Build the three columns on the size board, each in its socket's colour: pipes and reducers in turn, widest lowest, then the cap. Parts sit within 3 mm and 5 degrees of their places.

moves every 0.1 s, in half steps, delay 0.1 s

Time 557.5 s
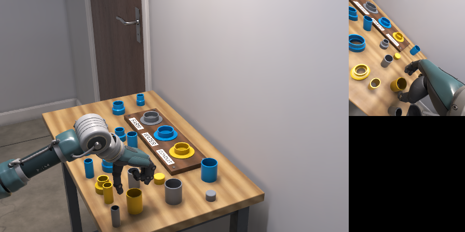C528 R471677493500600500580500560057t515511624i524583626m506583625r490540566l479539560e377654457

R498538501t500500499i500499500m500499500
R499520503t500508499i499495499m500496499r500500498l500500499
Rt501521496i499490498m500490497r500500497l500500497
Rt503531491i499483496m500484495r500500497l501500497
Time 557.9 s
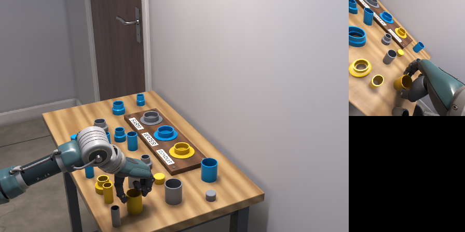C528 R471685493500600500580500560040t515519624i524575625m506574625r490540566l479539560e376656458

Rr500500497
Ri498485496m500484495r500500497l501501497
Rt502525493i498486497m500485496
Rt502523494i498487497m499486496r500500497l500500498
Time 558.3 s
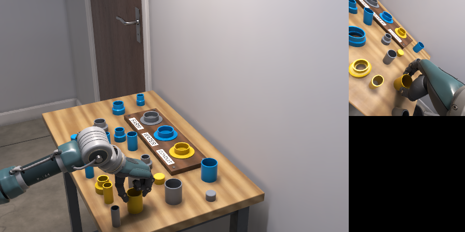C528 R471685493500600500580500560034t516523624i524572625m506572625r490540562l479539556e376656458

Rt501520495i498489498m499488497r500501497l500500498
Rt501518496i498491498m500490497l500500498
Rt501515497i499493499m500492498r500501497l500501498
Rt501513497i499494499m500493498l500501498
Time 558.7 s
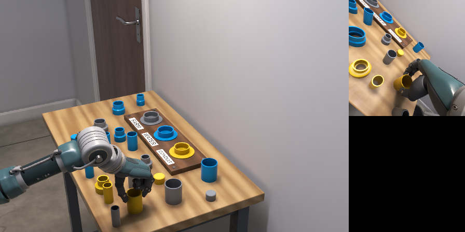C528 R471685493500600500580500560034t515522624i523571625m506572625r490541559l479540553e376656458

Rt501513497m500494498r500501498
R497500502t500512498l500501499
R497498502t500513497r499502499
Rt500515497m500492498
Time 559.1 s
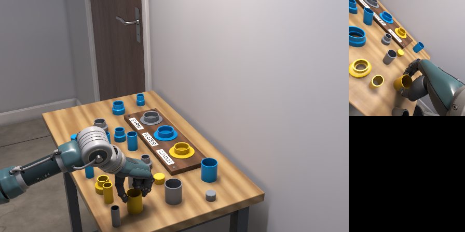C528 R471685493500600500580500560035t515522624i523572625m506572625r490542556l478541551e376656458

Ri500493499
Rt501516497
hold
R498482501t501515497
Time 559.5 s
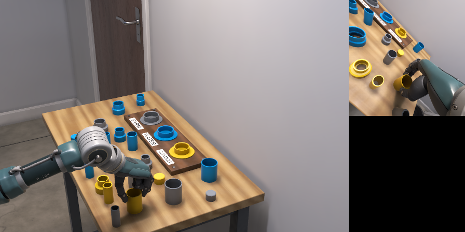C528 R471685493500600500580500560035t515522624i524571626m506572626r490543556l478542551e376656458

R499456503
R509440525t501513497m500493497
R524438555t501512498i499494499m500493498
R537450580
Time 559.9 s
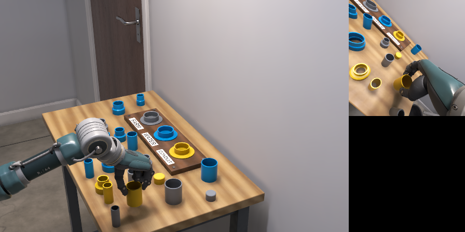C528 R471677495500600500580500560035t515522624i524571626m506572626r490543556l478542551e378654457

R546466591e574446505
R547478597e576436508
R546484600
R540488590502500499500
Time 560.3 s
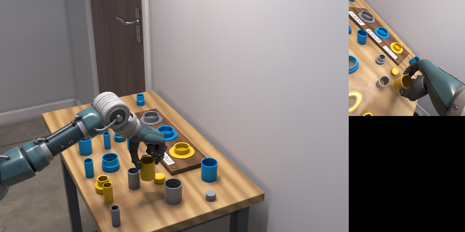C528 R481670513500600499580501560035t515522625i524571626m506572625r490543556l478542551e393643458

R534492575
R529492561
R529492561t501511498i499495499m501494499e544518547
R535494572e547570577
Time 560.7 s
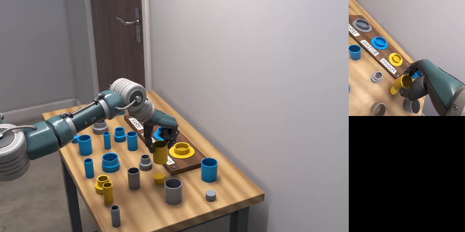C528 R489668528500600499580501560035t515522625i524571626m506572625r490543556l478542551e406630463

R539496583e551574593
R543498590m500494498
R541500591
R535502579501498497500t500510498
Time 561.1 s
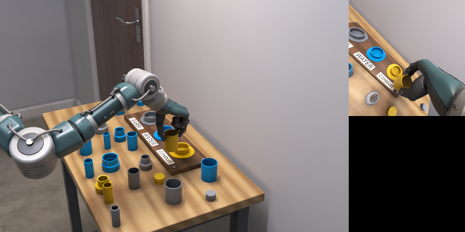C528 R497668544499600500580501559035t515522625i524572626m507572626r490543556l478542551e417642480

R526502559
R513502532
Rt501512497
hold
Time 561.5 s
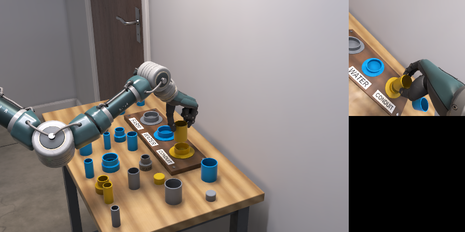C528 R504669557500600500580500560035t515521625i524571626m507572626r490543556l478542551e423645494

Rt501513497
Rt501515497i499493499m499493498
R498498501t501516496i499493498m499492497
R499500498
